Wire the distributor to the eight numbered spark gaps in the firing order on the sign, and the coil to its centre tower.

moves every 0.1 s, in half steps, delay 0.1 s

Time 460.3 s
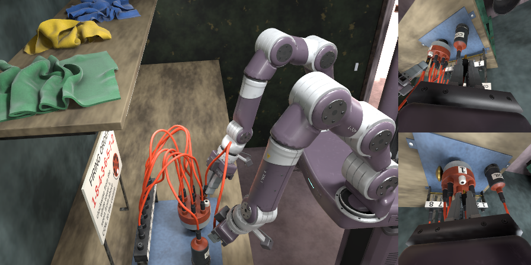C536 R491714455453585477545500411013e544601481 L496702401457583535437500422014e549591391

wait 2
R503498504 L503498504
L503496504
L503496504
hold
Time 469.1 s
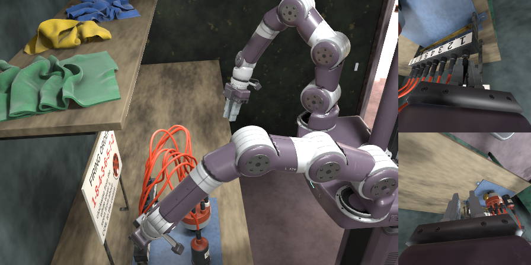C536 R514695533472594480560500420024e565587519 L440717410456583535437500422014e518625396

L499534502
L499538502497498496500
L499542502
L497542501498500495500
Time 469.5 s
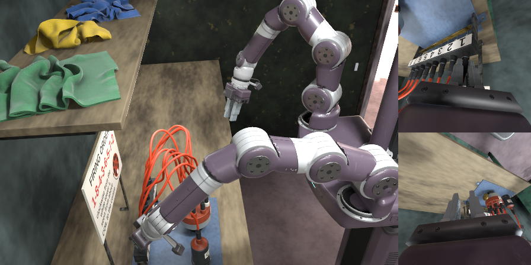C536 R515695533472594479560500420024e565587519 L440718410456583534437499422014e518626397

L497542501
L497544501
L499540502
L500522500500500496500
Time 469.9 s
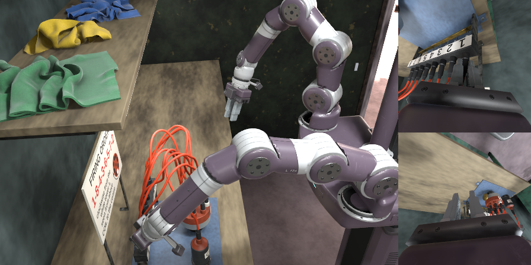C536 R515695533472594479560500420024e565587519 L440718410456583534437499422014e518627396

L500502500501500498500
L503498499
hold
L502496501
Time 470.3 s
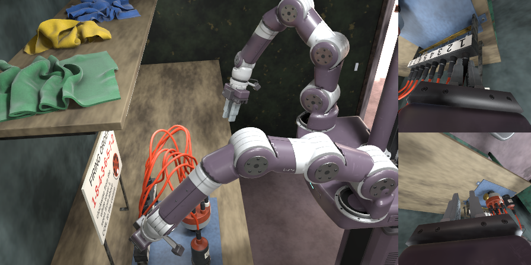C536 R513695533473594480560500420024e565587519 L440718410457583535437500422014e518625396

hold
L502496501500500500510
hold
hold
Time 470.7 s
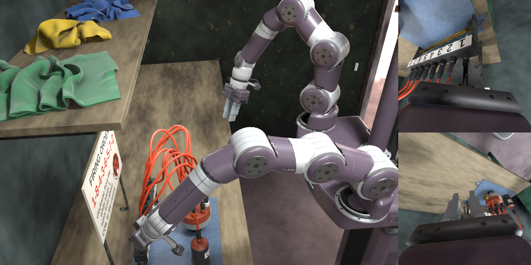C536 R514695533472594480560500420024e565587519 L440718410457583535437500422019e518625397

L503500499
L504498497
L511484492
L520468486
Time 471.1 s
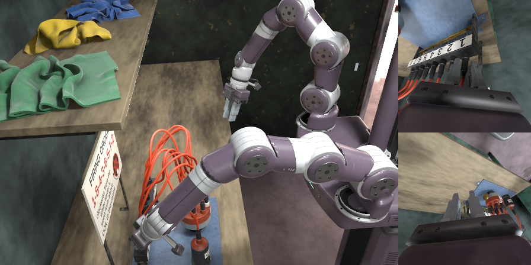C536 R514695533472594480560500420024e565587519 L440718409457583535437500422024e518625397

L528458480
L533454474
L539454466
L548456457
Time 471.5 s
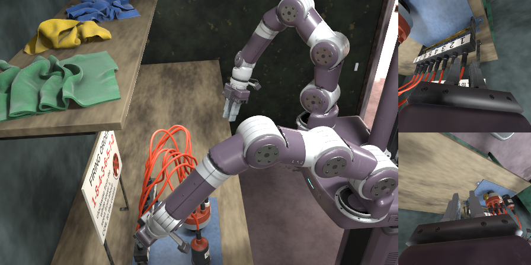C536 R514695533472594479560500420024e565587519 L446709405456583535437500422024e523617394

L566460448
L583464440497502496500
L595470442494502495500
L602480448492500494500
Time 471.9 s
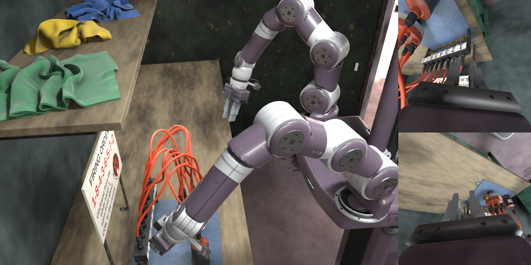C536 R514695533472594479560500420024e565587519 L461701394457584534437499422024e532605389

L604486451491498491500
L607492455492498489500
L609494456492498489500
L609494456493496488500
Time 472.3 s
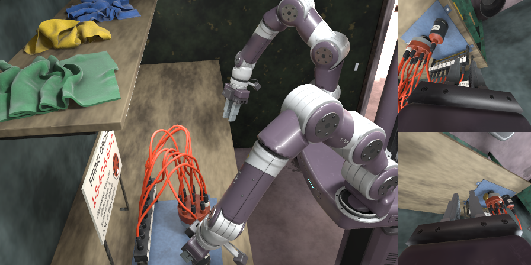C536 R514695533472594479560500420024e565587519 L482698384461588528438498421024e544595386

L609494456493494488500
L611496456493494488500
L607496459493492488500
L599496462495490488500
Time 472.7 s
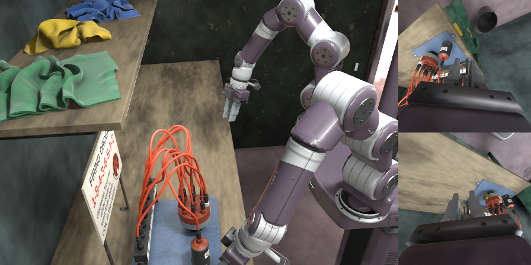C536 R514695533472594479560500420024e565587519 L505696375466591523442499419024e556587384

L580496468495490491500
L558496477497492492500
L532498489
hold
